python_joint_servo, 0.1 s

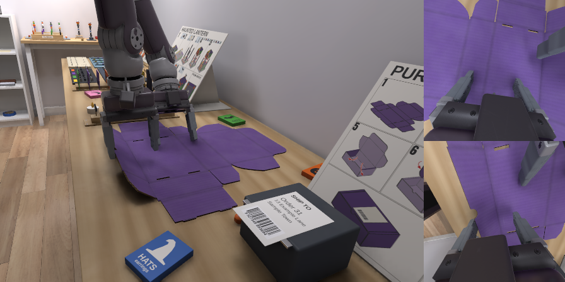R joints -28 45 20 106 -13 7 -49, 374 -24 48, 5 0 -100, 100 1 5, 81. L joints -2 58 30 68 59 39 -139, 497 54 20, 1 -54 -84, -100 -2 0, 89. Torso joints 812. Base. Camera 267 -589 318, 42 81 -40, 90 -44 6
right.servo_j([-0.497, 0.787, 0.352, 1.849, -0.227, 0.114, -0.860])
right.gripper.move(0.081)
left.servo_j([-0.037, 1.013, 0.520, 1.186, 1.030, 0.673, -2.420])
left.gripper.move(0.089)
torso.move(0.812)
base.move(0.000, 0.000, 0.000)

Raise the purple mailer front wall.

right.servo_j([-0.484, 0.780, 0.299, 1.850, -0.167, 0.169, -0.935])
right.gripper.move(0.070)
left.servo_j([-0.044, 1.052, 0.514, 1.162, 1.015, 0.668, -2.416])
left.gripper.move(0.090)
torso.move(0.811)
